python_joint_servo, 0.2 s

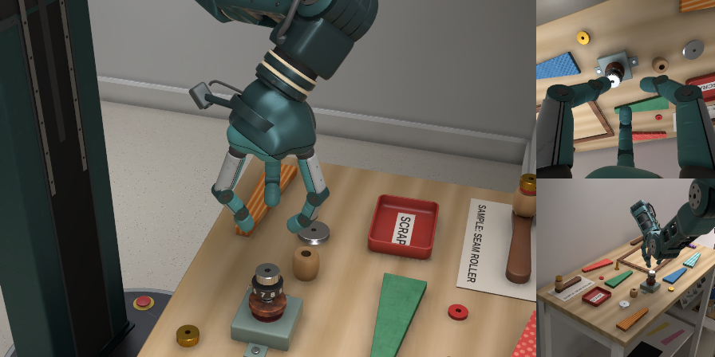R joints 27 37 66 -41 -106 -93, 485 -280 151, -1 0 -100, 57 82 0, 44, tips 0 -30 153, 26 15 152, -26 15 152. Torso joints 835. Base. Camera 828 -955 707, -38 74 -56, 89 46 0
arm.servo_j([0.463, 0.644, 1.159, -0.723, -1.842, -1.616])
arm.gripper.move(0.044)
arm.move_thumb(0.000, -0.030, 0.153)
arm.move_index(0.026, 0.015, 0.152)
arm.move_middle(-0.026, 0.015, 0.152)
torso.move(0.835)
base.move(0.000, 0.000, 0.000)

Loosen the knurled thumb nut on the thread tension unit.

arm.servo_j([0.462, 0.630, 1.191, -0.726, -1.853, -1.625])
arm.gripper.move(0.045)
base.move(0.022, 0.000, -0.047)
